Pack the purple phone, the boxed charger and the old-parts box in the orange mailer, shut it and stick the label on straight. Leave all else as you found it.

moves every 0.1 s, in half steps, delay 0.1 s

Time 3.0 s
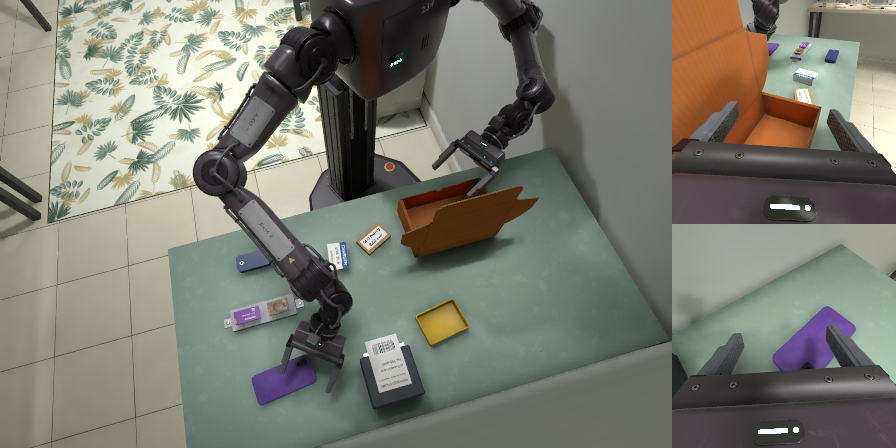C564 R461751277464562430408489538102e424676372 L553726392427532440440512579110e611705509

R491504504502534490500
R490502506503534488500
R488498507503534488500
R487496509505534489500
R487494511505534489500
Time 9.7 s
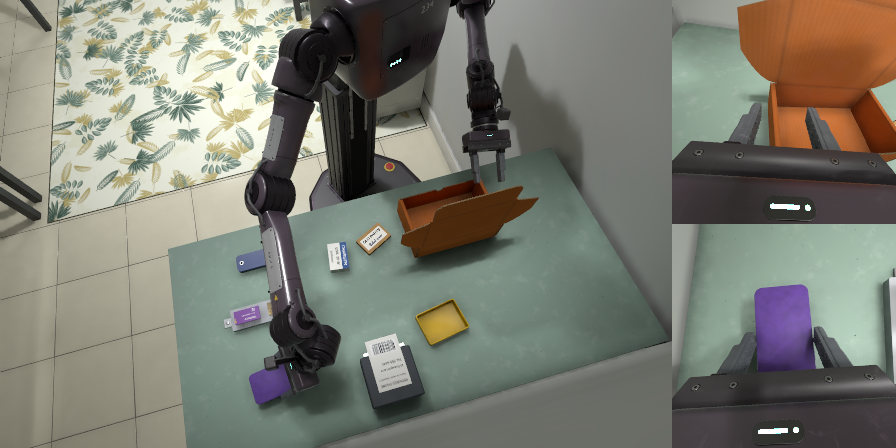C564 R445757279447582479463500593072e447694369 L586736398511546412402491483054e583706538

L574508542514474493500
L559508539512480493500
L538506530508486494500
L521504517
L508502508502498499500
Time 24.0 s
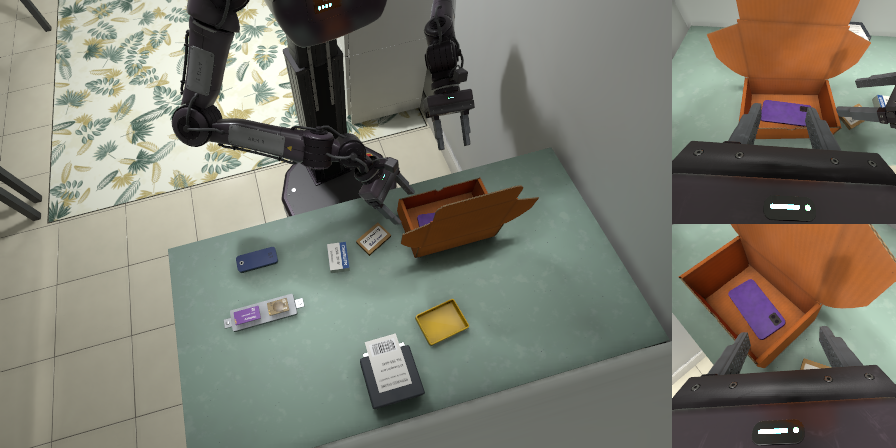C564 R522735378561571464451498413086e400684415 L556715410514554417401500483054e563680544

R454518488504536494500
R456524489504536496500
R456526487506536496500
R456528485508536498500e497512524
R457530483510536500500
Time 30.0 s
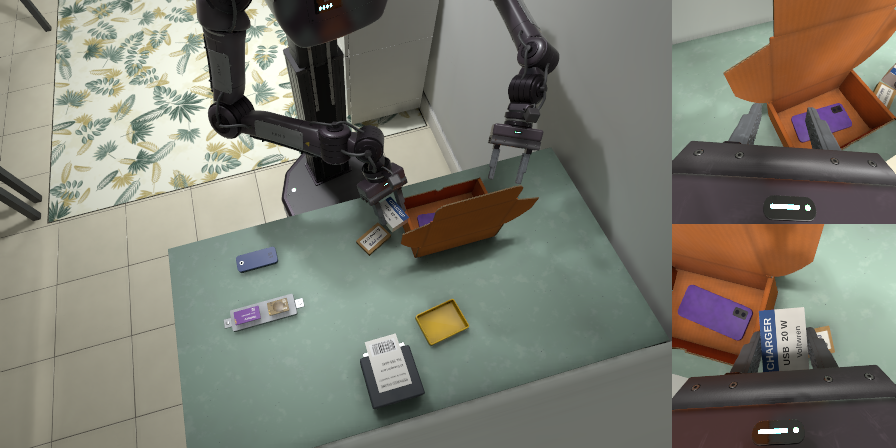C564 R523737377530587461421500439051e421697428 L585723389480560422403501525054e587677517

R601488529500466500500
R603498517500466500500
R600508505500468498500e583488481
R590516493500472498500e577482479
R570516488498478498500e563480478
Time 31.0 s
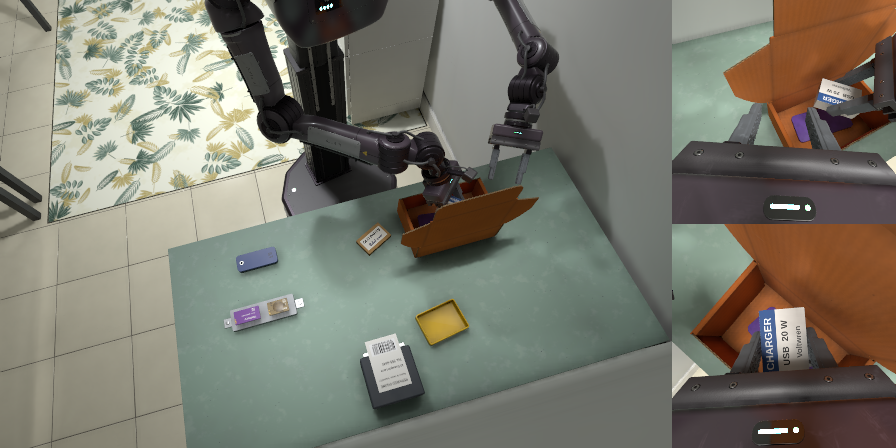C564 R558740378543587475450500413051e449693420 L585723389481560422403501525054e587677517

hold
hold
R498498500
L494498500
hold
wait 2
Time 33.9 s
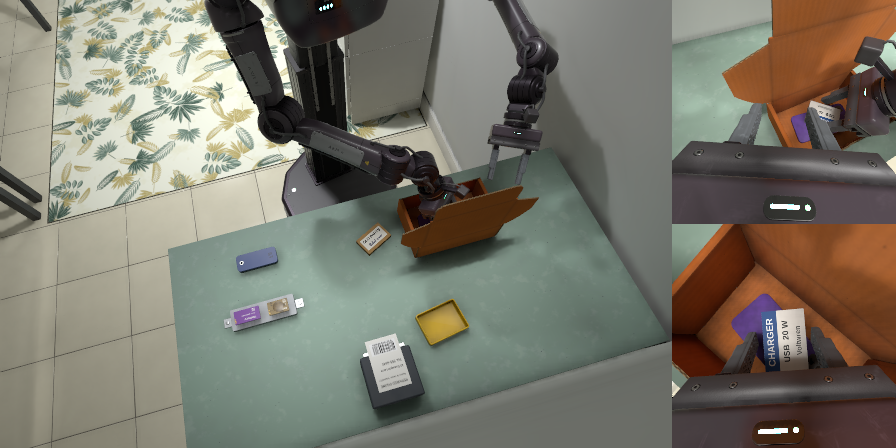C564 R557755378543587475450500414065e448693419 L585723389481560422403501525054e587677517

R458436503500506498500
R436442502500510498500
R418452499500510498500e437518526
R408466495498512496500e431518532
R404480489498512496512
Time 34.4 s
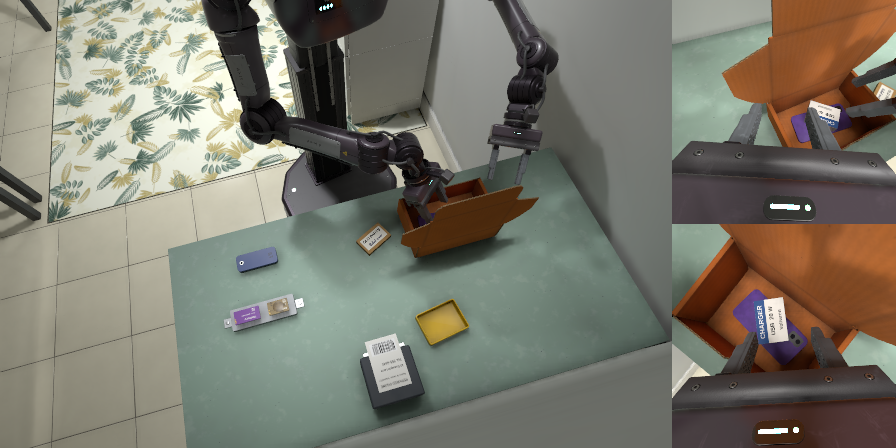C564 R544740378543586472444500417065e436696423 L585723389481560422403501525054e587677517

R400494487498512498500
R400504485498514498528
R402516487498514498500e419492523
R406524491498516498538e417484521
R416530497496516496500e422478513
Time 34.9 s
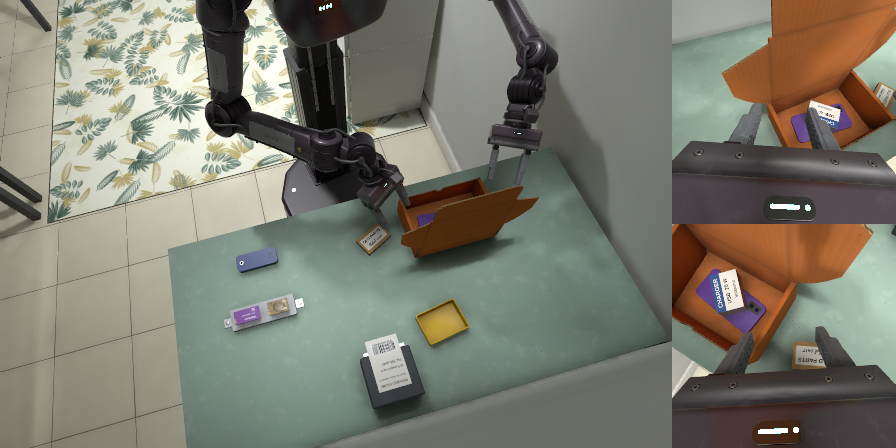C564 R515740374541584464433501426090e409696431 L585723389481560422403501525054e587677517

R430532504496514498513
R454528506496512498500
R474518507498508498500
R488510506498504500500
hold
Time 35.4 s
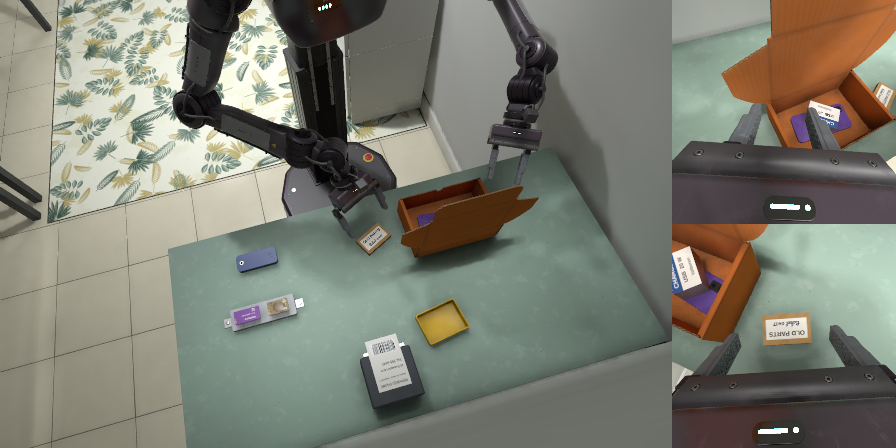C564 R501747375539582458426500433110e397691432 L585723389481560422403501525054e587677517

hold
hold
R500506498
R504518494
R508534488
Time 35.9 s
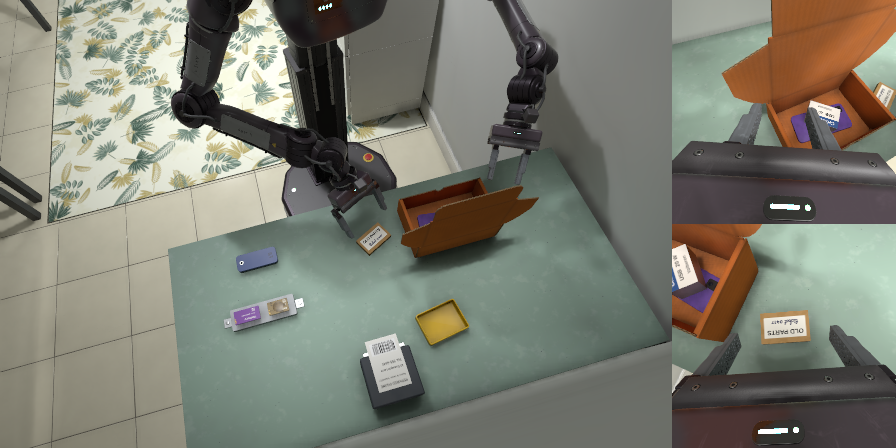C564 R501748375538582457425500433110e397691432 L585723389481560422403501525054e587677517

R513544484500500500493
R513546484
R510544486
R508534488e524510499
R504526492
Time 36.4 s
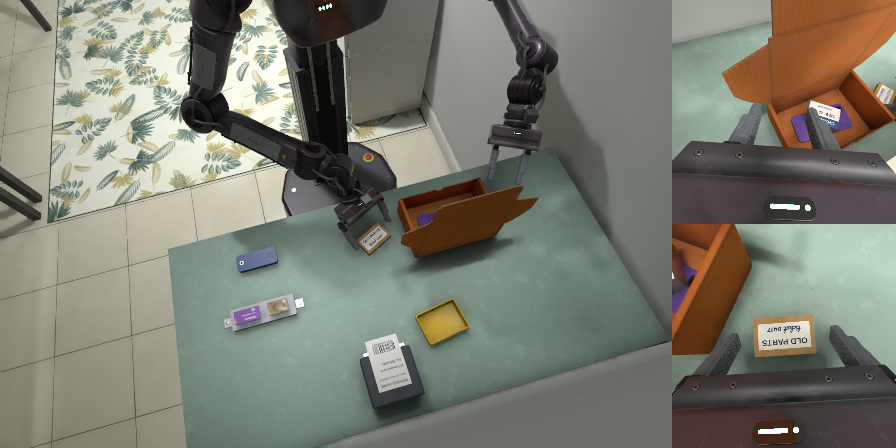C564 R505761370538582457425499433103e404694430 L585723389481560422403501525054e587677517

R502516496500500500495
R502510498
hold
hold
hold
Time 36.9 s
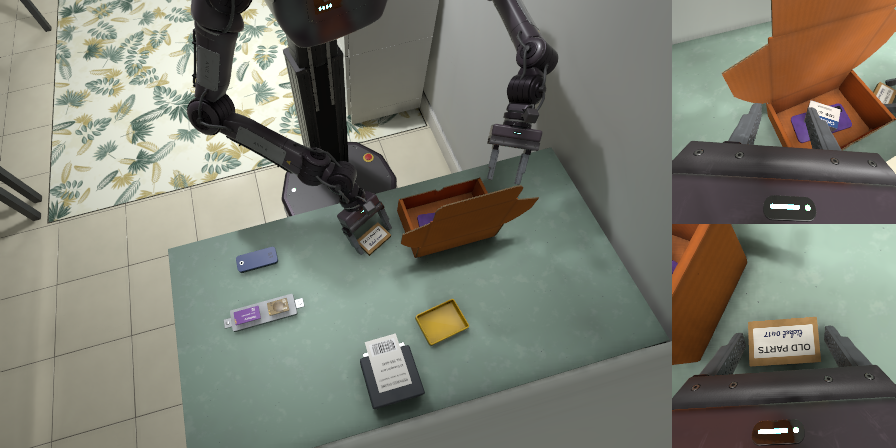C564 R506764369538582457425500433098e406694429 L585723389481560422403501525054e587677517

R496498500500502500493
hold
R498500502500500498493
hold
R498500502500500500493
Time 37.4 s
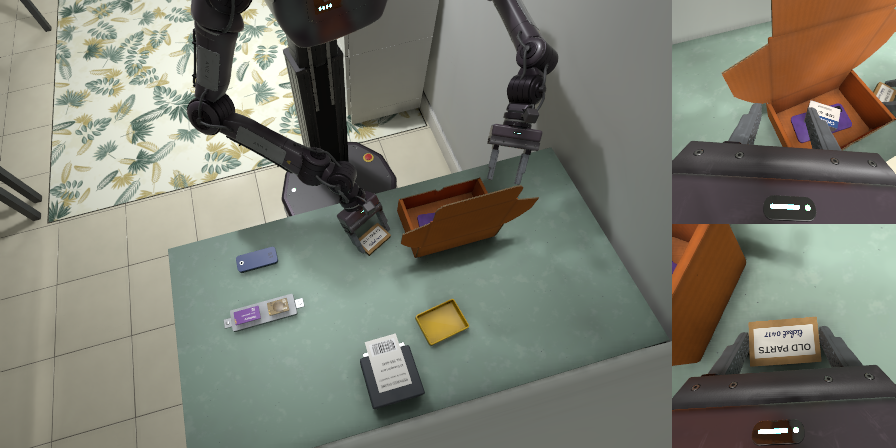C564 R506764369538582457425500434084e406694429 L585723389481560422403501525054e587677517

hold
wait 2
R498498500500500500493
R498498500500500500504
R498494500
R498488502
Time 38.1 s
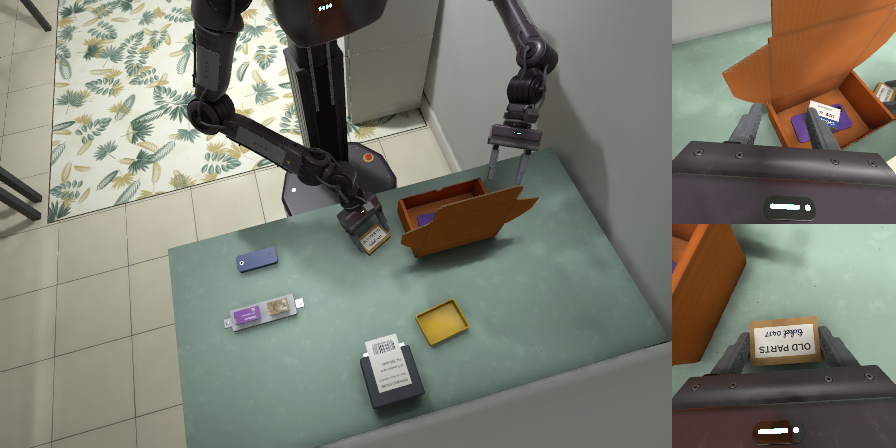C564 R506764369538582457425500434082e406694429 L585723389481560422403501525054e587677517

R498476502
R500460500
R504442498
R510426496e508502502
R524420501500498500500e524510503
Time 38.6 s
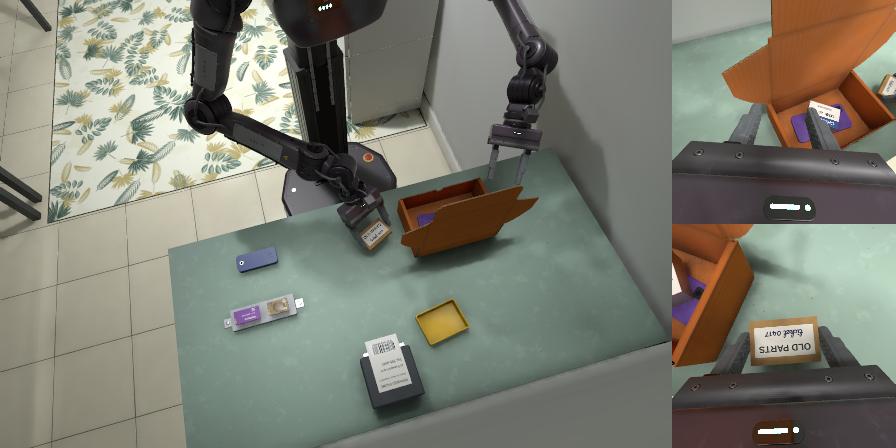C564 R507753369538582457425500434082e404693429 L585723389481560422403501525054e587677517

R542422511502498502500
R561434520
R577454527500498500500
R585474533
R589488533500496498500
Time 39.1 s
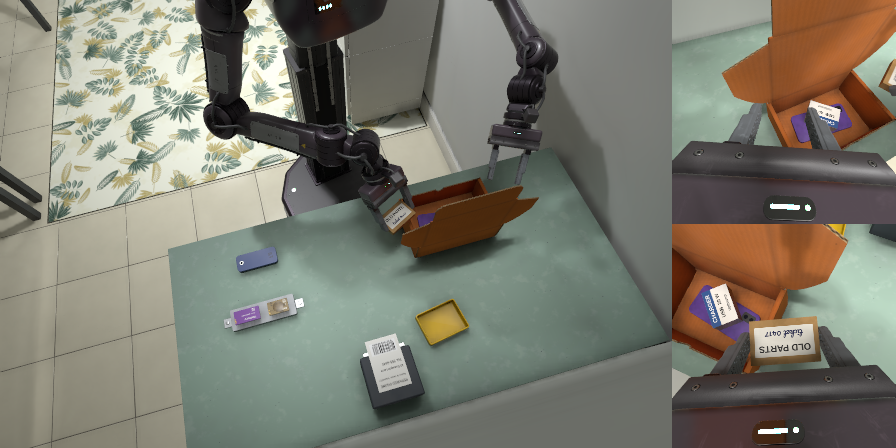C564 R523736373538583458426500432082e415696427 L585723389481560422403501525054e587677517

R593500529e577498477
R595508523500496500500e585494479
R590512513498496500500e583488479
R582514503498496498500
R564512498
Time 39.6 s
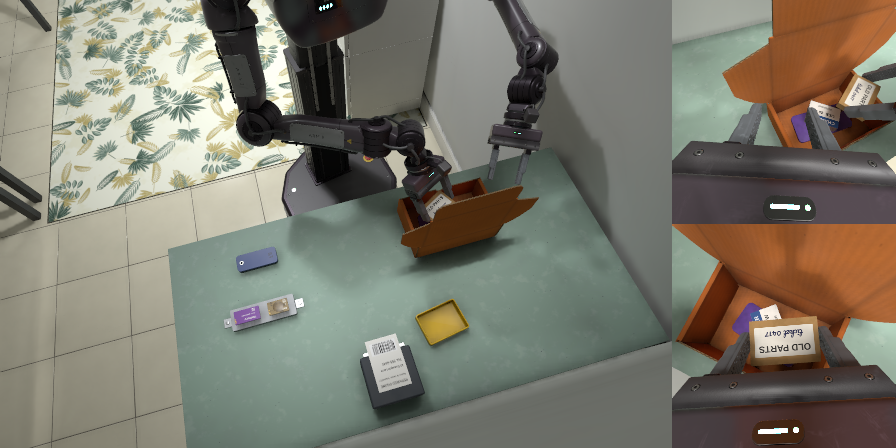C564 R551739379539582459429499430082e440694419 L585723389481560422403501525054e587677517

R540506495
R520502497
hold
R498498500
hold
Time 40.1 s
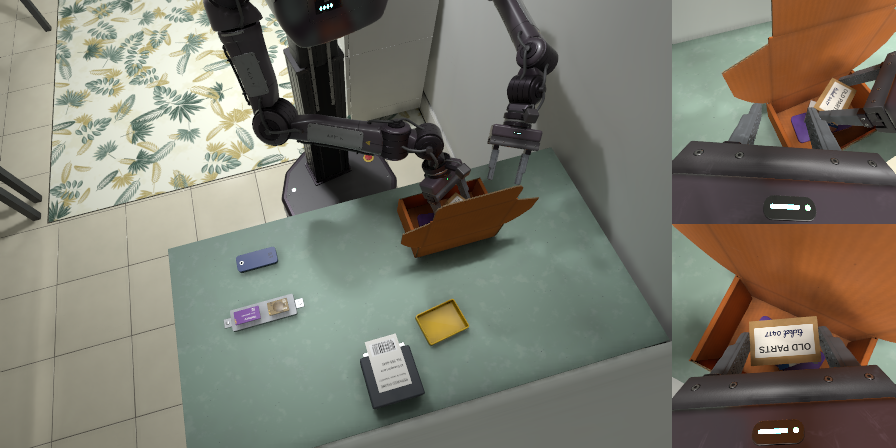C564 R558740378540582459429500430082e446692418 L585723389481560422403501525054e587677517

hold
R498510500
R498526500
R498542500
R498552500
R496548502
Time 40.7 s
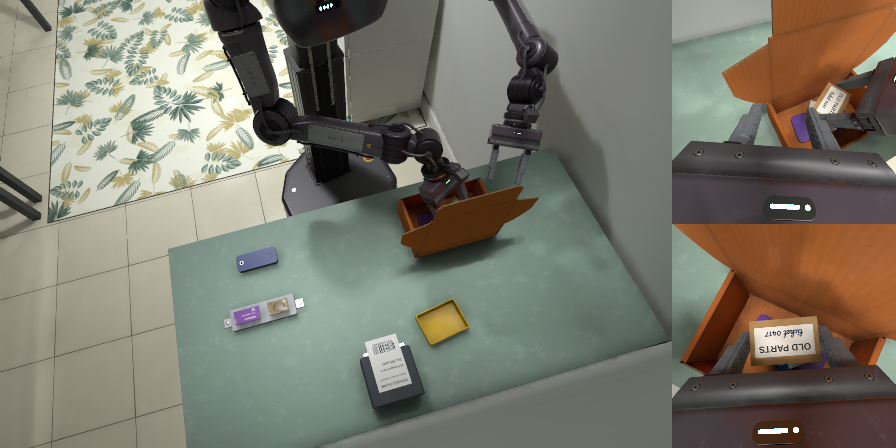C564 R558747378540582459429500430082e447692418 L585723389481560422403501525054e587677517

R496536502
R498520502
R498510502500500500515e508502508
hold
hold
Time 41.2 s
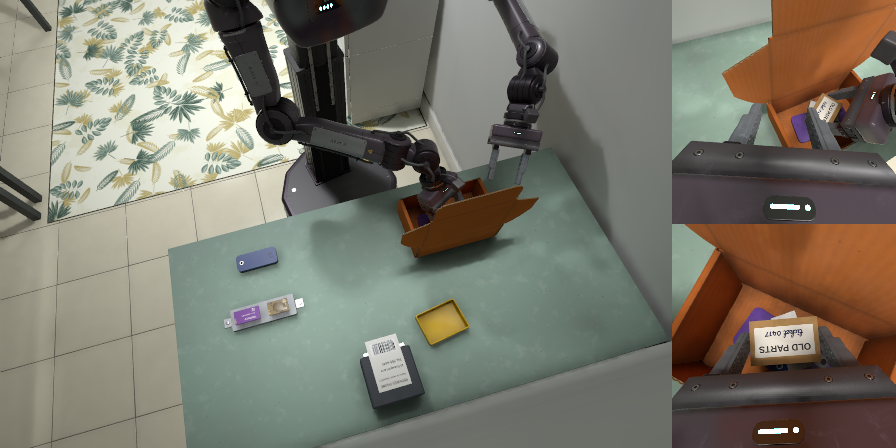C564 R558755378540582459429500430082e448692419 L585723389481560422403501525054e587677517

hold
hold
hold
hold
hold
R496488502 L498496510500506500500
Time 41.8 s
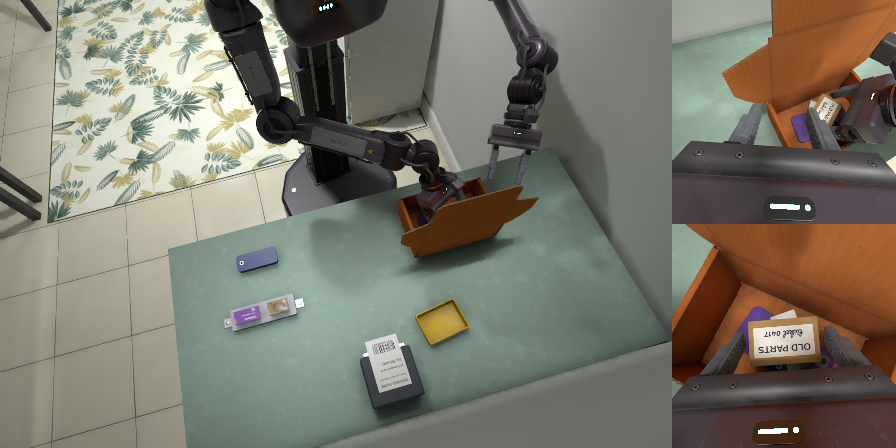C564 R558755378540582459429500430097e448692419 L585723389481560422403501525054e587677517

R494478502 L501492520498510502500
R486462502498498498500 L511482524496518502500
R474446503498498496491 L521472521496528502500
R456438505498496496500 L536462497500532500500
R442436504498496496483 L545462473504534498500
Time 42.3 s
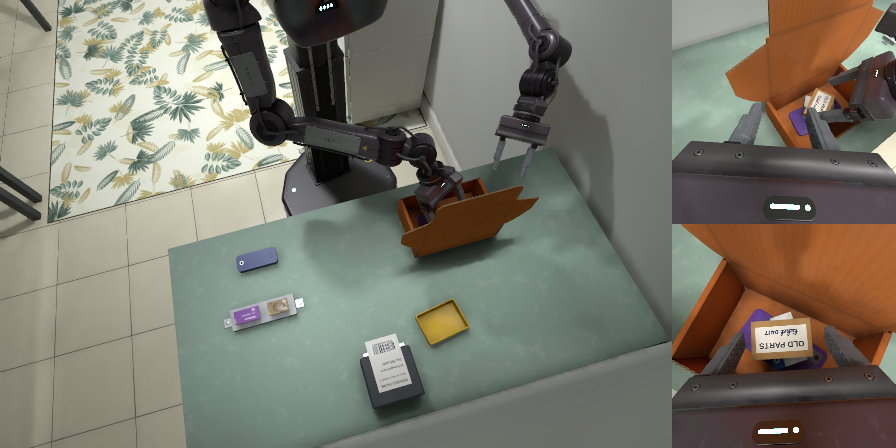C564 R555747378542581459430500429097e443693418 L588720393469558425408501539054e591672518

R432440496496494494500e430510512 L544470455508530494500e528480381
R428444490496494492475 L536482449512526492500e516476370
R422448485494492492500 L521490461512520492500e512468392
R421450479494492492489 L515492476508512494500e508468428
R423452469492492492500 L506496490504506496500e505480460
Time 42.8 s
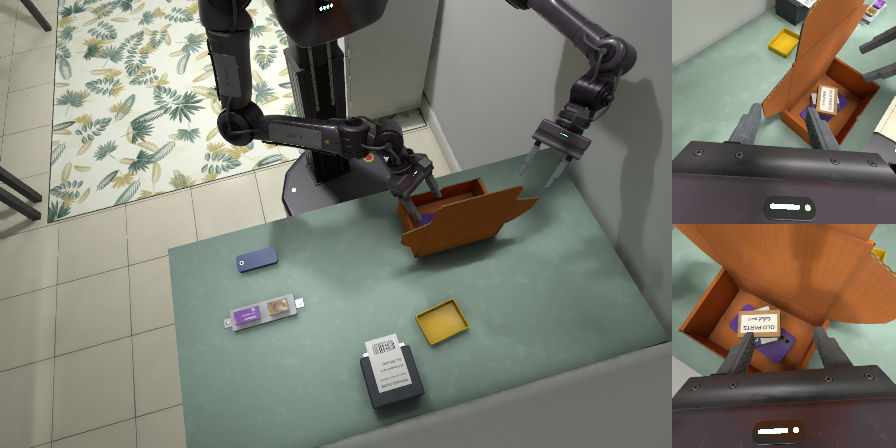C564 R537731376549577459434502425072e422695421 L599714382453565440421500561054e597665491

R431454460490490492500
R448458452490488492500
R464464451492490492500
R479474459494492494500
R491480472496494496500
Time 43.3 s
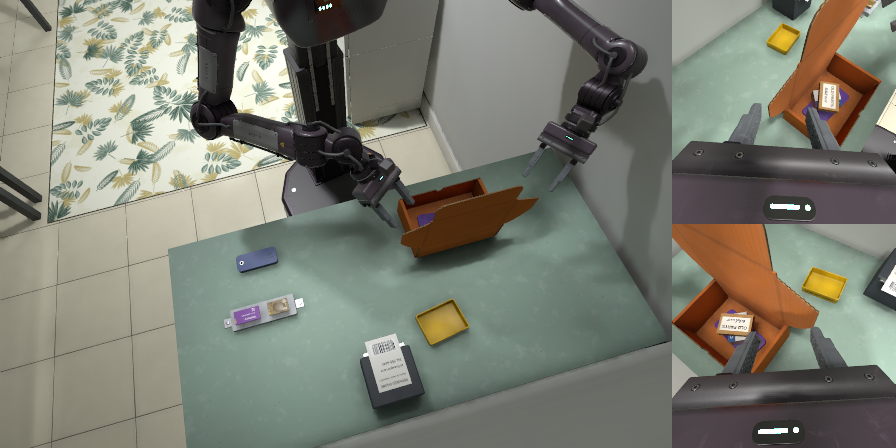C564 R520718364559569458442500418064e408692423 L600714381453567443423500564054e598662486

R496488488 L498498502
R496496498498500498500
hold
hold
hold
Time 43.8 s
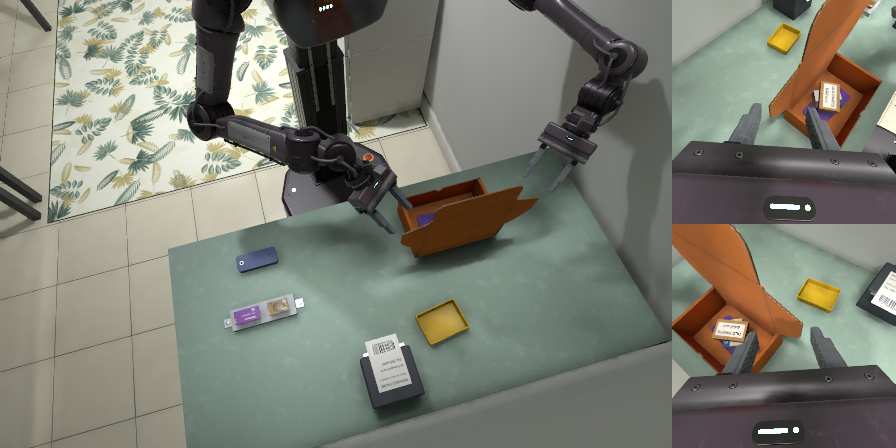C564 R520716361562567458444500417064e407692422 L600714381453567442423500564054e598662487

hold
R500502498 L494500498
R504504496502500500500 L490504496
R508510494e522506497 L486512490502498500500e500492486
R514514488 L483520483e501490482
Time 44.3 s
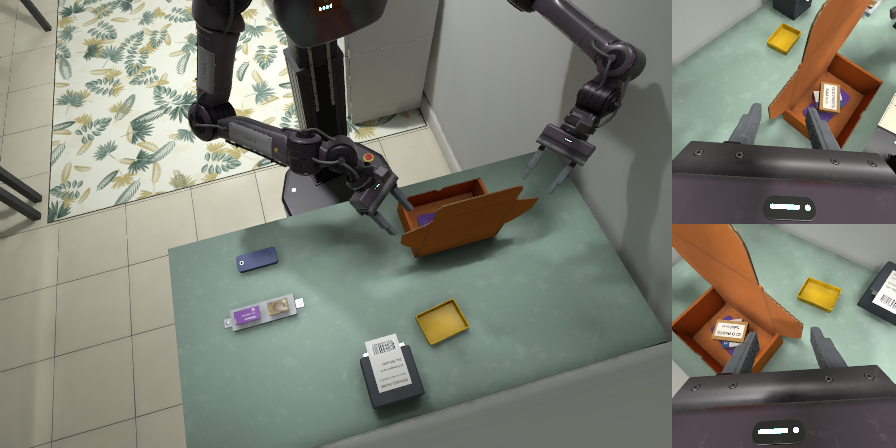C564 R521718360561567459444500417064e409692422 L598716379453567443422499563054e598662486

R519522485500500500500 L479524479e499494476
R523524485 L473530475
R523528485 L473532473500500500500
R523526483 L473532473
R518524489500506500500 L477528477500494500500
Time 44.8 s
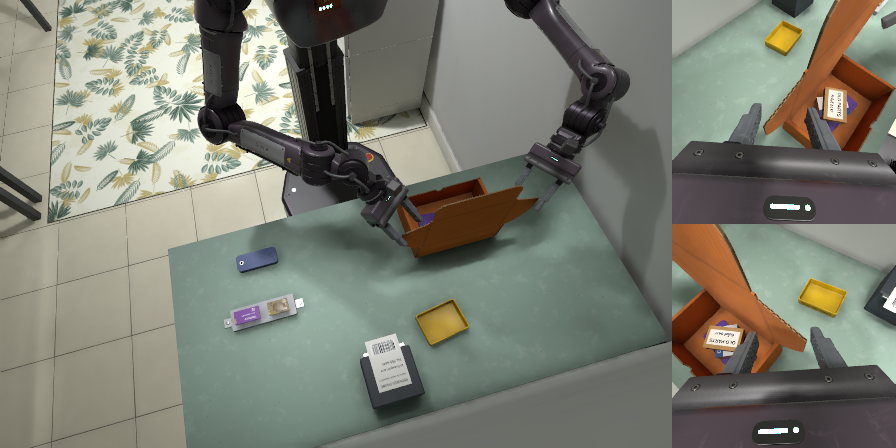C564 R528725355561567459444500417064e415693419 L592724372453567443422499563054e596663479

R512516492500512500500 L482522485500486500500
R504510500500520500500 L488512496500478500500
R500502504500528500500 L496504504500470498500
R496500506500532500500 L500500508500466498500
R494498506498532500500 L500498510500466500500
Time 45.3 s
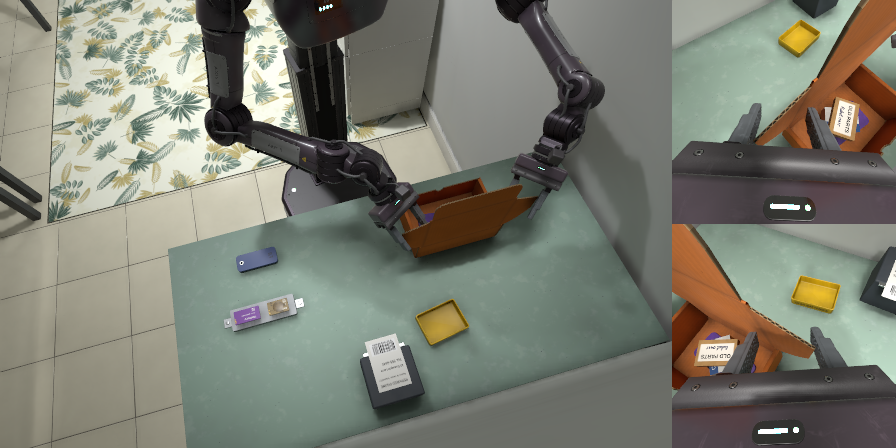C564 R530728355551568447428501431064e418694420 L591728370467568434410499544054e594669488

R494500506498530500500 L498498508500464500500
R494500506500530500500 L496498506500464500494
R496500506500530500500e529496483 L494498506500464500500
R498498506500530500500 L494498506498464498486
R500498508500528500500 L494498506498466498500
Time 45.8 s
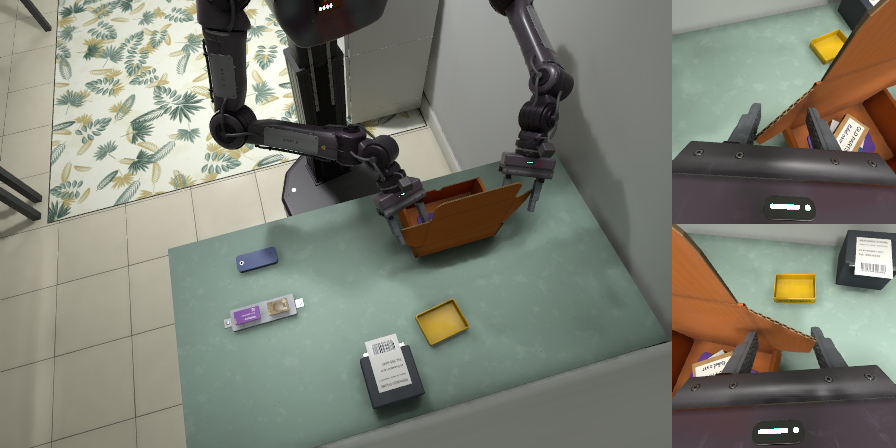C564 R528728356533568435411500455065e423692415 L591728372492568427401500511053e592674499

R502498510500526500500 L492498508500468500479
R505496518500520500500 L488498508500470500500e482522509
R509496524500514498500 L488498510500474500489
R515496531500508498500 L488498512500478500500
R519498535 L488498512500482498490
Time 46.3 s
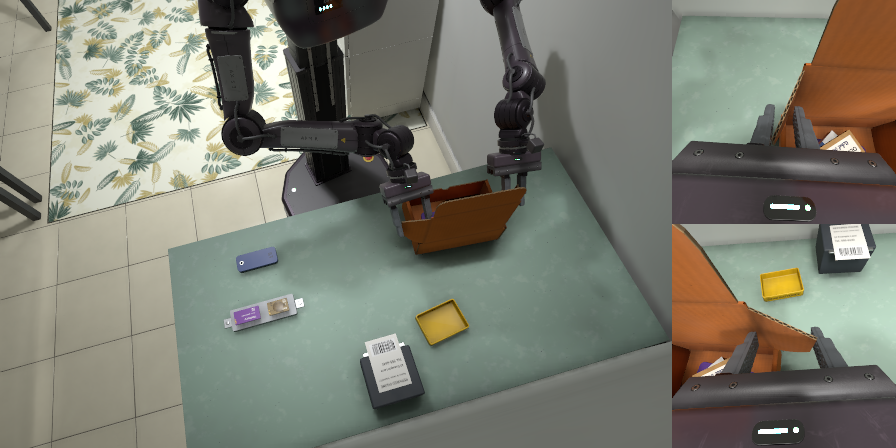C564 R530728360522568430404500471064e430688409 L590728375511568427401499485022e589678503

R523498535 L486498512500484498500
R529496533498498500500 L482498509500488500487
R531496527498496500500 L480498507500490500500
R539496525500494498500 L466498505500496502500
R533496517 L472498503500496500500
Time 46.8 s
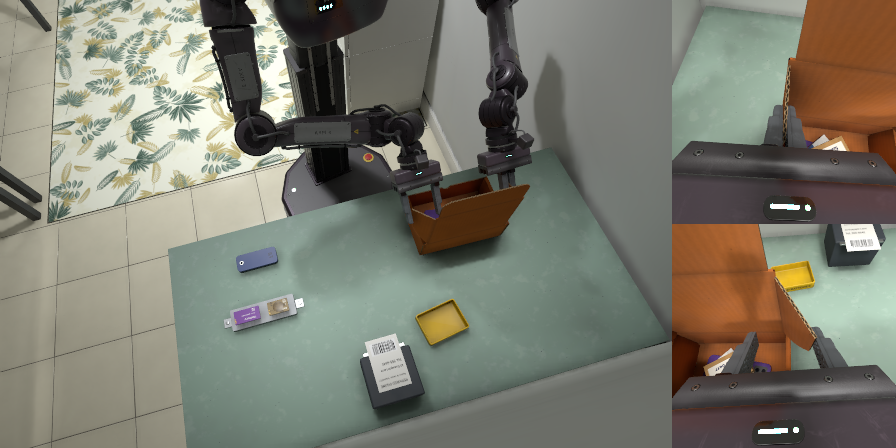C564 R538728369522568430405500470064e439686406 L586728378522568430404500470003e587680505

R524496513500496500500 L478498501
R514496506500496500500 L484498499500500500500
R508498504 L488500500
L490500500
hold
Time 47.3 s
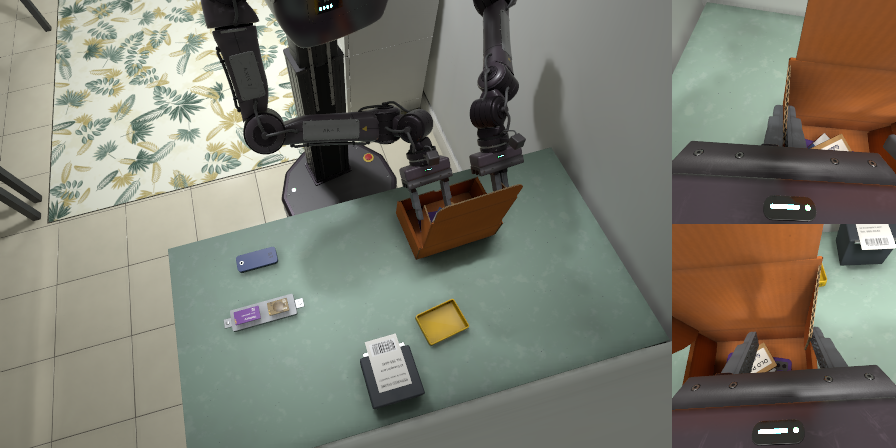C564 R542728370523568430405500468064e442686407 L584728378523568430405500469002e586681504

hold
R496498504498496500500 L492500502496502500500
R496500508498494498500 L492502506492502498500
R494504514496492498500e488508508 L492504510486502496500
R491506518494488498500 L490506514480502493500
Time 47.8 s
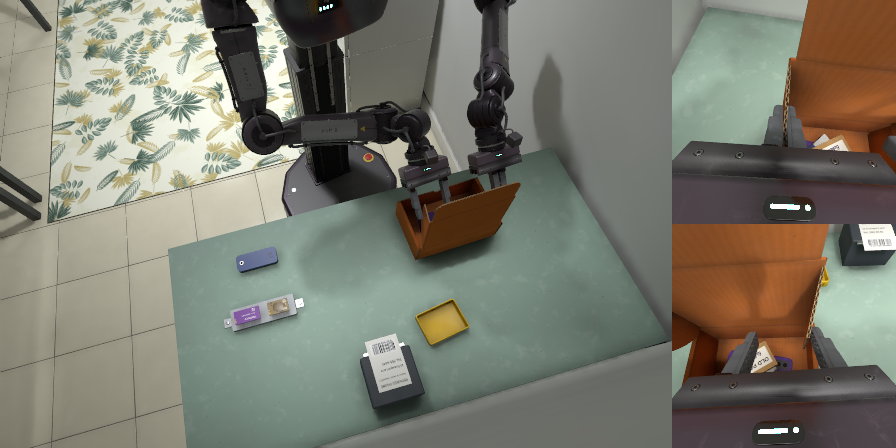C564 R541728371526567430406500465064e441686407 L583728378524564427405500469002e586680506

R489510524492486496500 L489510518474502493500
R489512524492484496500 L489512518472502491500
R489516524492484496500 L489512518470502491500
R489516522492484494500 L489514518470502491500
R489516522492482494500 L491516518470500491500
